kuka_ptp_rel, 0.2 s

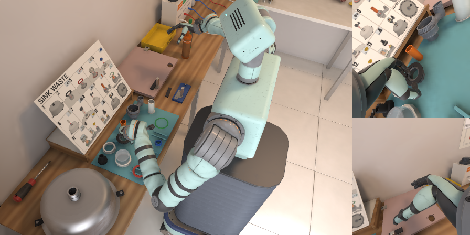R joints -17 59 28 127 74 -55 92, 421 -404 1057, 52 63 -57, 77 -64 0, 81, tips 13 -10 103, 18 89 104, 3 90 105. L joints 21 22 -37 106 35 -83 53, 441 83 799, 0 0 -100, -94 34 0, 14, tips 14 -21 90, 14 -58 91, 5 -37 62. Torso joints 286. Base. Camera 30 681 1839, 19 -61 -77, -93 -37 6

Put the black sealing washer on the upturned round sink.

R: PTP_REL {A1 0.03, A2 0.01, A3 -0.03, A4 -0.05, A5 0.01, A6 0.02, A7 -0.03}
L: PTP_REL {A1 2.27, A2 -1.05, A3 1.67, A4 1.06, A5 3.12, A6 -4.81, A7 0.91}
